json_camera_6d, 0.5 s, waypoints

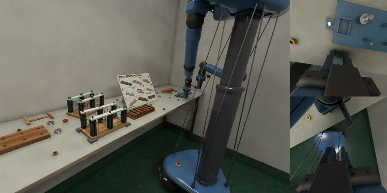R 550 -90 1342, -7 95 30, 83 -11 55, 19. L 465 6 1507, -7 95 29, 65 -18 74, 32. Base. Camera 439, 7 -95 -30
{"right": {"position": [0.550, -0.090, 1.342], "rotation": [-0.560, -0.288, 0.777, 0.826, -0.114, 0.552], "gripper": 0.019}, "left": {"position": [0.465, 0.006, 1.507], "rotation": [-0.757, -0.241, 0.608, 0.650, -0.182, 0.738], "gripper": 0.032}, "base": [0.000, 0.000, 0.000]}

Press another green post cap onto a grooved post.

{"right": {"position": [0.550, -0.090, 1.342], "rotation": [-0.560, -0.287, 0.777, 0.826, -0.114, 0.552], "gripper": 0.019}, "left": {"position": [0.465, 0.009, 1.508], "rotation": [-0.757, -0.240, 0.608, 0.650, -0.181, 0.738], "gripper": 0.000}, "base": [0.000, 0.000, 0.000]}
